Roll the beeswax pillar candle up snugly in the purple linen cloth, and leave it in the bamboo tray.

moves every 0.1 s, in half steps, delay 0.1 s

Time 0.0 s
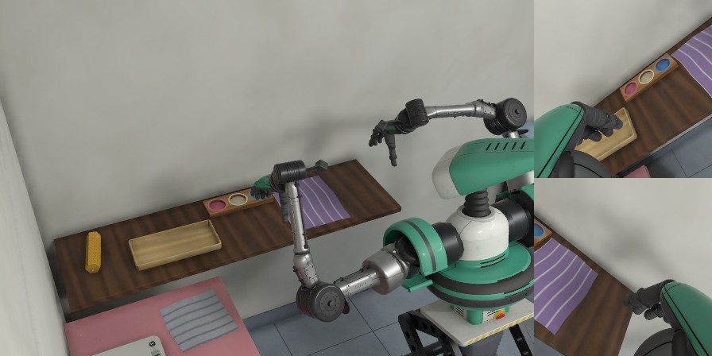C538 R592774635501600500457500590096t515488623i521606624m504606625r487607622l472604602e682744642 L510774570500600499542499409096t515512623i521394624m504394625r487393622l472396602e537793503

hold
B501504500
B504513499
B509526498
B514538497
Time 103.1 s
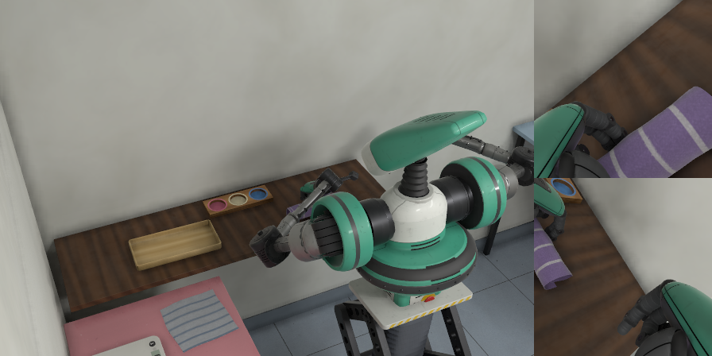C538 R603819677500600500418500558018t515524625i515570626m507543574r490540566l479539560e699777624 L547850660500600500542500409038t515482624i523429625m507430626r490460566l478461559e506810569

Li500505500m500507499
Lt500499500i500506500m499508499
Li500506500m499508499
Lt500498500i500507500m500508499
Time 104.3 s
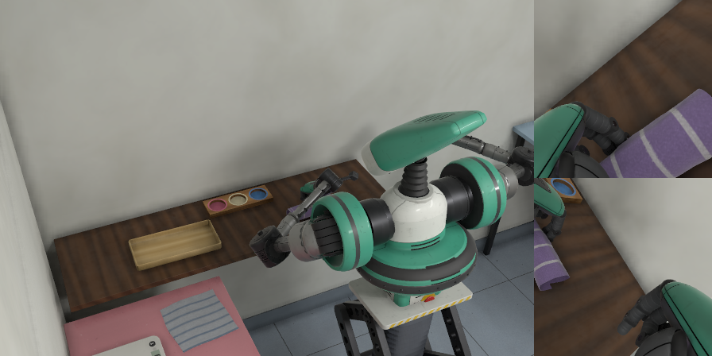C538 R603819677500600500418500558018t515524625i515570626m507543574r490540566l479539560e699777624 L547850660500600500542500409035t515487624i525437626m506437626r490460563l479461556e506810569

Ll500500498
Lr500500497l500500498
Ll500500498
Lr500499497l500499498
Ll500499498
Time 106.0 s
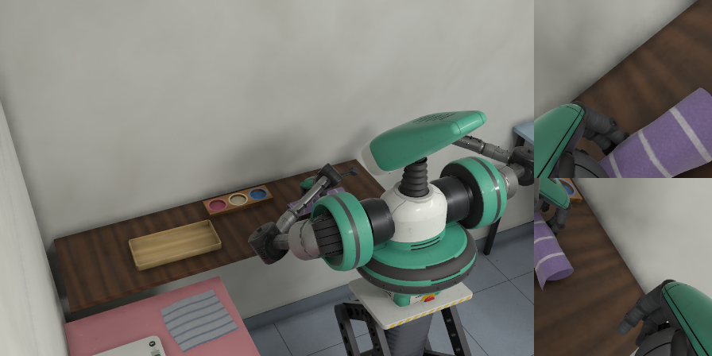C538 R603819677500600500418500558018t515524625i515570626m507543574r490540566l479539560e699777624 L546841661500600500542500409034t515486624i524437626m506437626r490457556l478458551e504807572

L427446489
L407468480e444478459
L397488473e439480444
L393496468500502500500
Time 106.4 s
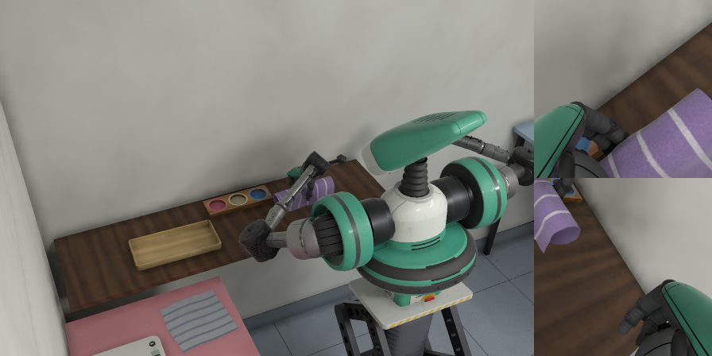C538 R603819677500600500418500558018t515524625i515570626m507543574r490540566l479539560e699777624 L533832659500600500542500409034t515486624i524437626m506437626r490457556l478458551e497803567

L393498468
L395498469
L395498469
L395498469
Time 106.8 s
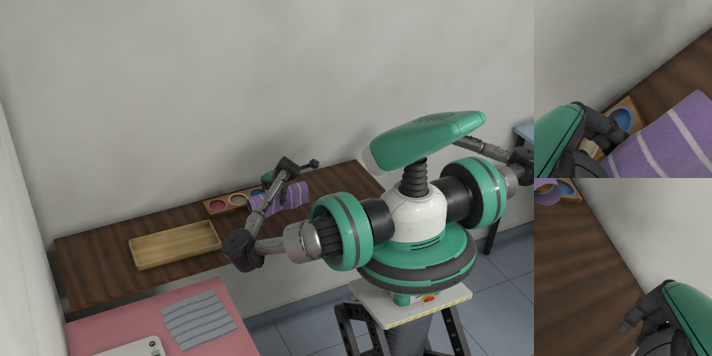C538 R603819677500600500418500558018t515524625i515570626m507543574r490540566l479539560e699777624 L510832652500600500541500409034t515486624i524437626m506437626r490457556l478458551e486799553

L392498469500502500500e468466441
L393500468e471464444
L393496468e476466450
L395498469e482472456
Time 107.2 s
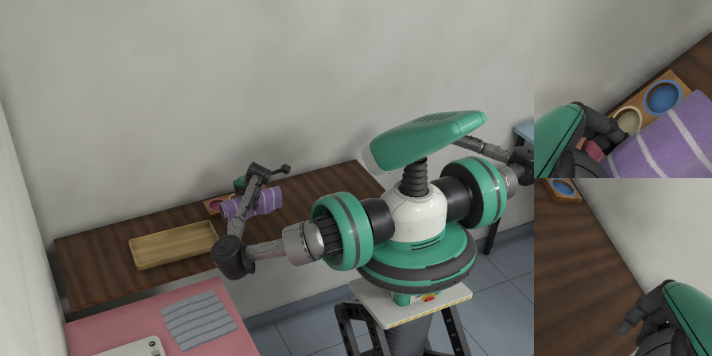C538 R603819677500600500418500558018t515524625i515570626m507543574r490540566l479539560e699776624 L487832646500600500540500408034t515486624i524437626m506437626r490457556l478458551e480793540

L395496469e484472463
L395498469499502502500e488474468
L395498469e491476474
L395498469
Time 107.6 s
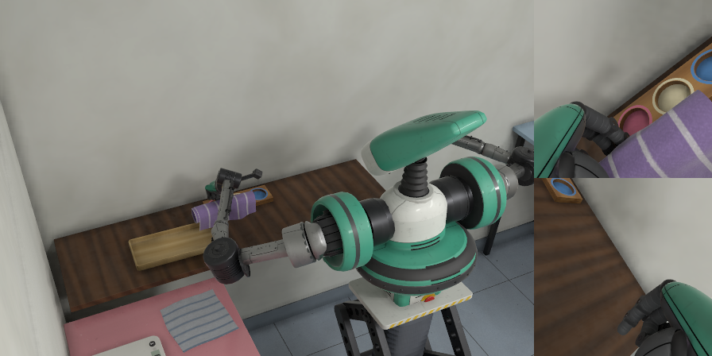C538 R603819677500600500418500558018t515524625i515570626m507543574r490540566l479539560e699777624 L465832639500600500539500408034t515486624i524437626m506437626r490457556l478458551e476787532

L395498469
L395498469
L398500468500502500500
L406508471
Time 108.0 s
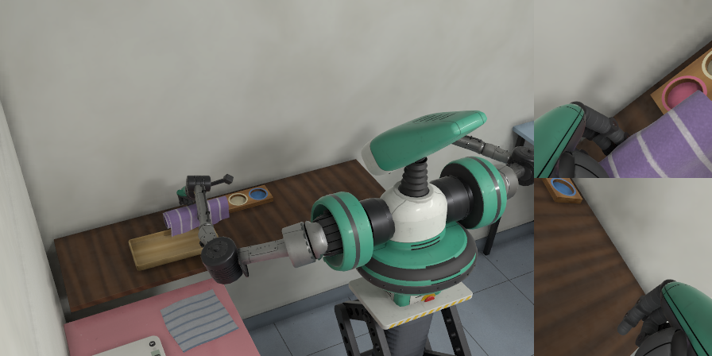C538 R603819677500600500418500558018t515524625i515570626m507543574r490540566l479539560e699776624 L443832632500600499539499408034t515486624i524437626m506437626r490457556l478458551e475784529

L419516473
L442522479
L461524486
L483516493
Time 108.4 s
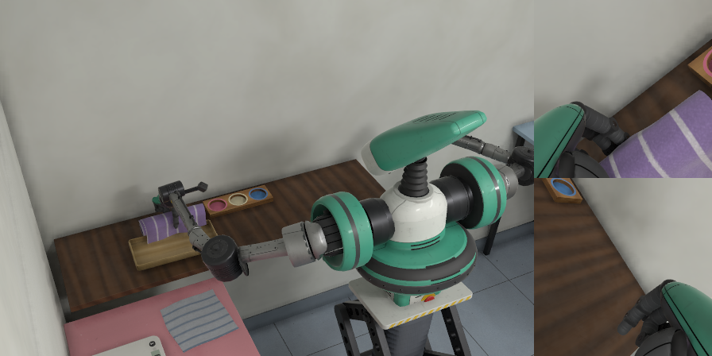C538 R603819677500600500418500558018t515524625i515570626m507543574r490540566l479539560e699776624 L426836626501600499538499407034t515486624i524437626m506437626r490457556l478458551e476785531

hold
Lt502469493i497517494m500517493
hold
hold
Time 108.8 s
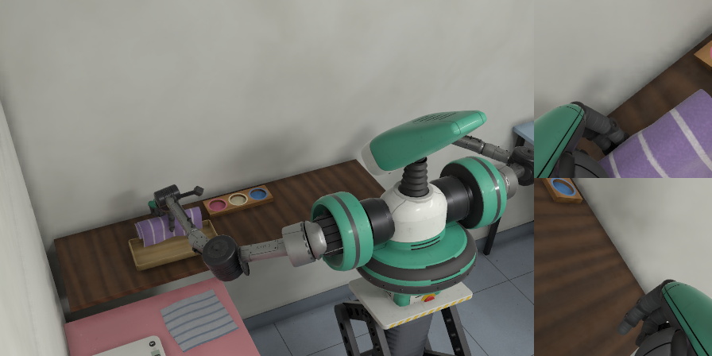C538 R603819677500600500418500558018t515524625i515570626m507543574r490540566l479539560e699776624 L423838626500600500538500408032t515485624i524438626m506438626r490457556l478458551e476786532

hold
hold
Lt503469493
hold
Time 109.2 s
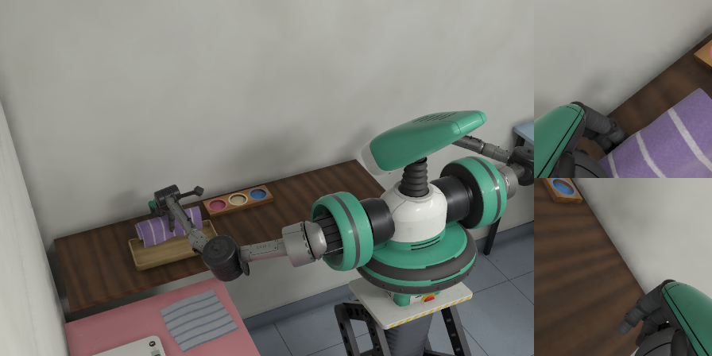C538 R603819677500600500418500558018t515524625i515570626m507543574r490540566l479539560e699776624 L423838626500600500538500408032t515485624i524438626m507438626r490457556l478458551e476786532

hold
hold
L501510491
L504522483
L510522471i497517494
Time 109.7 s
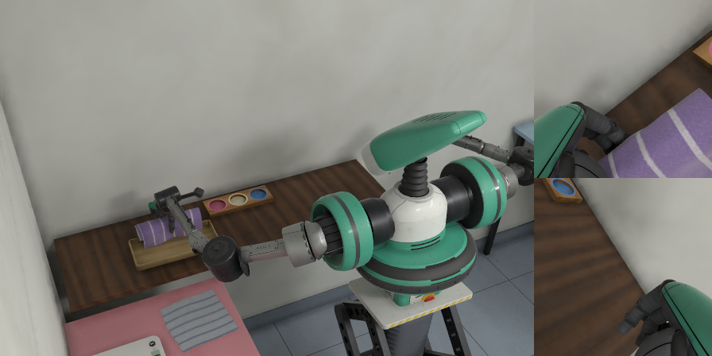C538 R603819677500600500418500558018t515524625i515570626m507543574r490540566l479539560e699776624 L423840624500600499538499408032t515485624i524438626m507438626r490457556l478458551e476786532

L516514463
L514514461
L512520469
L510520475
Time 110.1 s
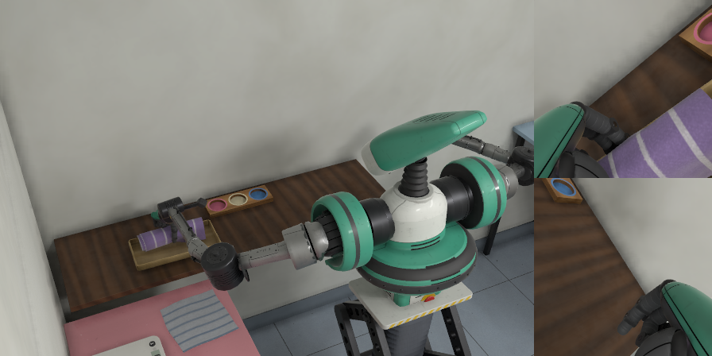C538 R603819677500600500418500558018t515524625i515570626m507543574r490540566l479539560e699776624 L426844617500600500538500408032t515485624i525438626m507438626r490457556l478458551e476784523

L510518478
L508514481
L506510485
L503504492
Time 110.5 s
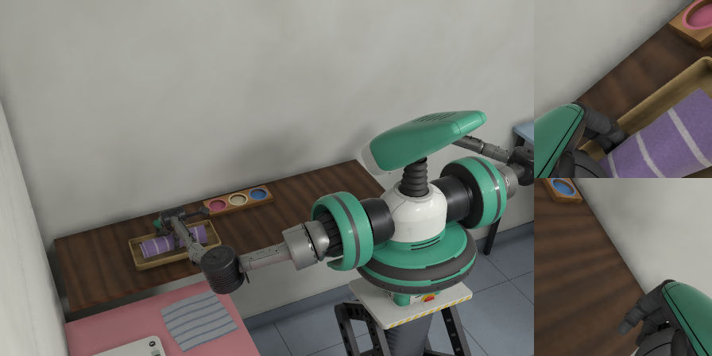C538 R603819677500600500418500558018t515524625i515570626m507543574r490540566l479539560e699776624 L428848613500600500538500408032t515485624i525438626m507438626r490457556l478458551e476782519

L502500497
hold
hold
L500502500
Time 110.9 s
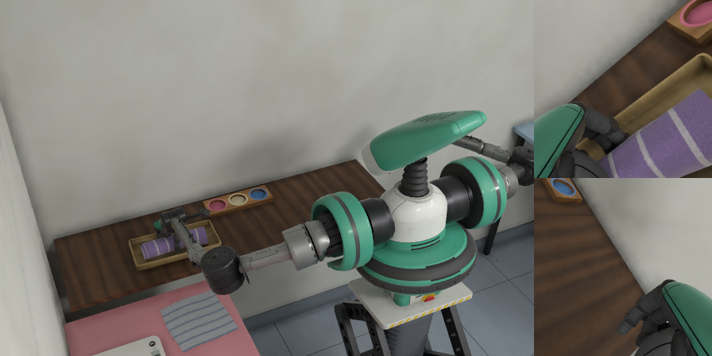C538 R603819677500600500418500558018t515524625i515570626m507543574r490540566l479539560e699776624 L428849612500600500538500408031t515484624i525438626m507438626r490457556l478458551e476782518

L500504500
hold
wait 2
L500504500t502472494i497513495m499513494r500500501l500501501
Lt501485498i499499499m499499498r499500503l501502502
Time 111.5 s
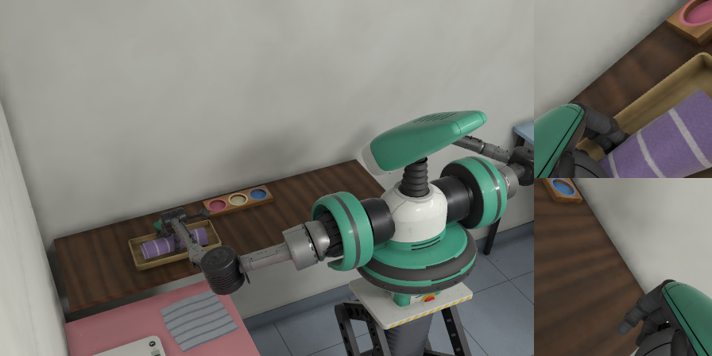C538 R603819677500600500418500558018t515524625i515570626m507543574r490540566l479539560e699776624 L428849612500600500538500408031t515485624i525438625m507438626r490457556l478458551e476782518

Lt501501501i501483501m500484500r500501505l500501505
Lt500507501i502477500m500482500r500502505l501502505
Lt500511501i501477500m500478500r500501504
Li499481499m499488500l500500502
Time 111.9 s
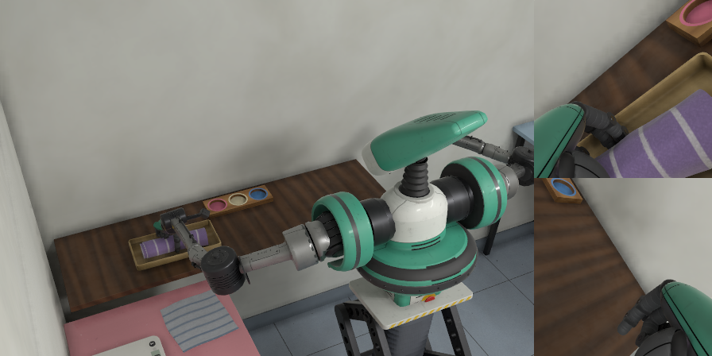C538 R603819677500600500418500558018t515524625i515570626m507543574r490540566l479539560e699776624 L428849612500600500538500408049t515487625i525423626m507423625r490458561l478460556e476782518

Lt500503500i497487499r500500502l500500502
Li497493499m499500500r500500502
L501502498i499503500m500501500r500500502l501501503
L501500498t501495500m500502500r500501503l501500501
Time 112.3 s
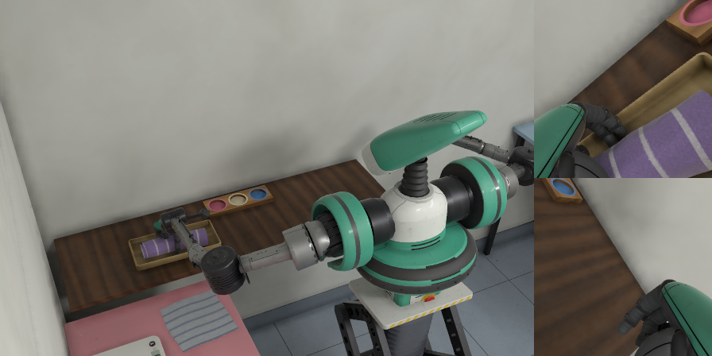C538 R603819677500600500418500558018t515524625i515570626m507543574r490540566l479539560e699776624 L428849613500600500538500408067t514492625i523407625m506414625r490458563l478461558e476782518

Lt501486499i501509501m500506499r500501500l501500499
Lt502478497i500511500m500510498r500500497l501500497
L500500500i500510500m500509498r500500497l501500497
Lt500511500i500498500m500495501r500500502l500500502
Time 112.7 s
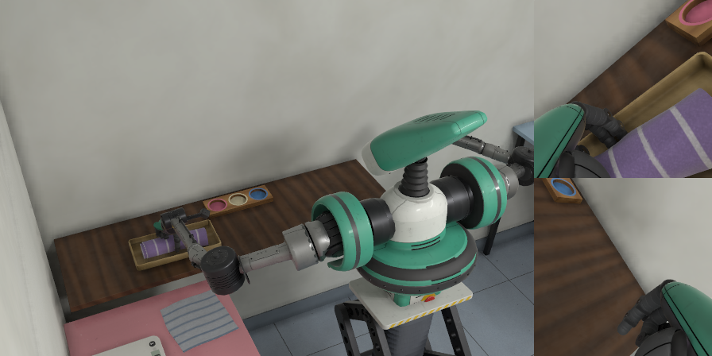C538 R603819677500600500418500558018t515524625i515570626m507543574r490540566l479539560e699776624 L429849612500600499538499408043t516478623i523418625m506421624r490459563l479461557e476782518

L500498500t498520501r500502504l500500502
L500494500t498522501i501494500r500501504
L500484500t499507500r500501503l500500501
L500466500t500499500r500500502
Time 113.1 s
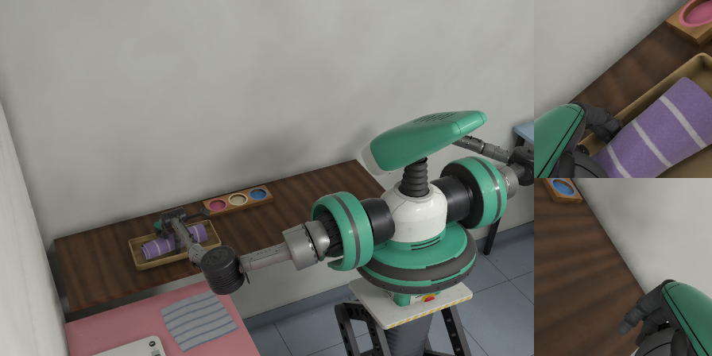C538 R603819677500600500418500558018t515524625i515570626m507543574r490540566l479539560e699776624 L429848612500600499538499408066t514495624i524415625m506415625r490460566l479461559e476781518

L498448499r500499500
L501436498r500499499
L505426489
L512422472
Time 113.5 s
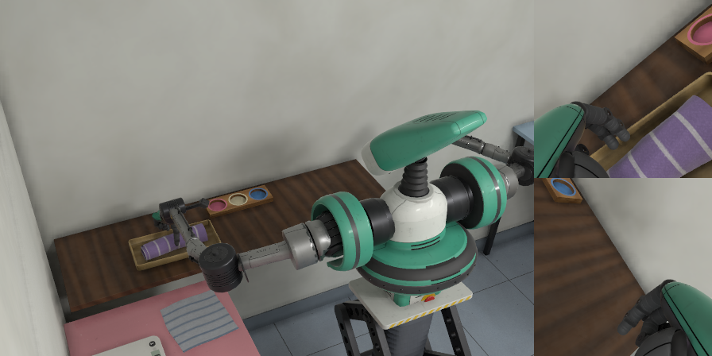C538 R603819677500600500418500558018t515524625i515570626m507543574r490540566l479539560e699776624 L429837612500600500538500408062t515492624i524415625m506415625r490460567l479461559e475778516

L517424458
L521428452
L521440456
L515456467e514438473
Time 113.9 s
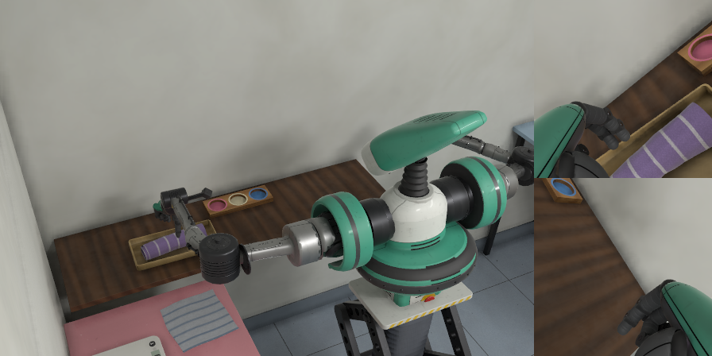C538 R603819677500600500418500558018t515524625i515570626m507543574r490540566l479539560e699776624 L432821603499600500538500408062t515492624i524415625m506415625r490460566l479461559e476761507

L508474481
L501490491
hold
hold
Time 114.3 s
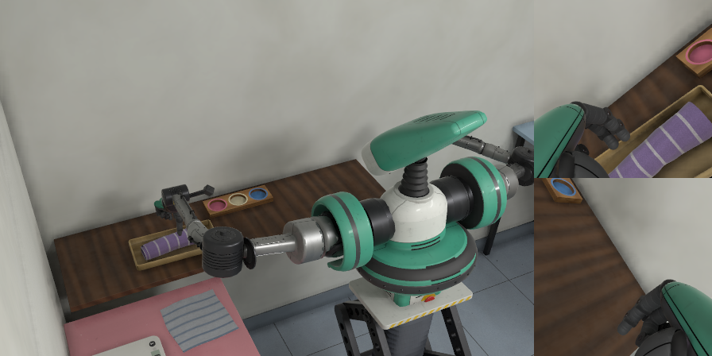C538 R603819677500600500418500558018t515524625i515570626m507543574r490540566l479539560e699777624 L434817600500600499538500408062t515492624i524415625m506415625r490460566l479461559e478752503

hold
hold
hold
hold
